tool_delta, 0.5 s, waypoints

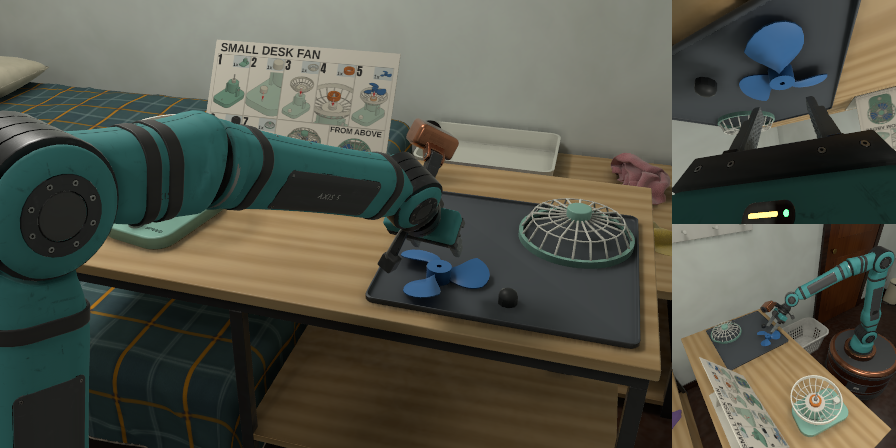R 154 638 1076, 31 74 60, -89 -1 46, 60. Base. Camera 1506, -1 49 87, 100 2 0

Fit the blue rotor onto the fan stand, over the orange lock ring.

R515502556500500500500 B500500500
